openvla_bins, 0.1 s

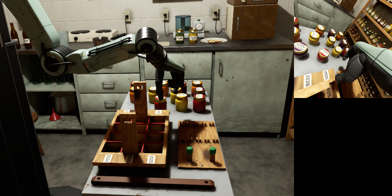R 86 -21 1085, 4 92 40, 73 -30 61, 41, tips 20 15 149, 20 96 150, 8 52 90, -13 48 80. Base. Camera 531, -5 -92 -38

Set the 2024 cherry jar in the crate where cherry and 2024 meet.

124 124 141 128 140 131 83 128 128 128 128 126 128 128 128 128 128 128 128 128 128 128
